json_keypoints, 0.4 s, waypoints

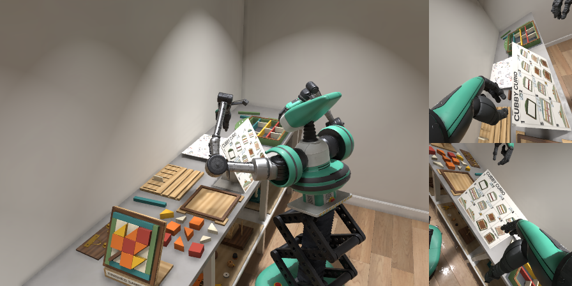R 365 -178 306, -1 0 -100, 61 79 -1, 96, tips 15 -12 123, 21 106 124, 4 106 125, -13 107 122, -28 104 102. L 446 238 348, 0 1 -100, -82 57 0, 18, tips 15 -30 125, 24 -63 126, 6 -64 125, -10 -40 66, -21 -39 60. Base. Camera -897 1327 1089, 72 -54 -43, -60 -80 0
{"right": {"points": [366.2, -177.9, 426.5, 329.5, -224.1, 307.0, 400.7, -132.5, 306.0], "thumb": [15.1, -12.1, 123.1], "index": [21.1, 105.7, 124.2], "middle": [4.0, 106.4, 125.3], "ring": [-12.5, 106.8, 121.6], "little": [-28.1, 104.4, 102.2]}, "left": {"points": [445.7, 237.5, 468.3, 430.4, 249.4, 348.3, 461.8, 227.5, 348.3], "thumb": [14.7, -30.2, 124.6], "index": [23.7, -63.2, 125.8], "middle": [5.9, -63.7, 125.2], "ring": [-9.7, -40.2, 66.1], "little": [-21.0, -38.8, 59.6]}, "base": [0.0, 0.0, 0.000]}

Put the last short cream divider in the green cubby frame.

{"right": {"points": [366.1, -177.4, 426.6, 329.4, -223.6, 307.1, 400.6, -132.0, 306.1], "thumb": [14.9, -12.0, 123.1], "index": [21.1, 105.6, 124.3], "middle": [3.9, 106.3, 125.3], "ring": [-12.6, 106.7, 121.6], "little": [-28.2, 104.3, 102.2]}, "left": {"points": [511.3, 329.7, 380.9, 517.2, 357.4, 262.8, 544.4, 330.6, 264.0], "thumb": [14.6, -30.2, 124.6], "middle": [5.9, -63.6, 125.2], "ring": [-9.7, -40.4, 65.4], "little": [-20.7, -39.5, 59.0]}, "base": [0.0, 0.1, 0.000]}
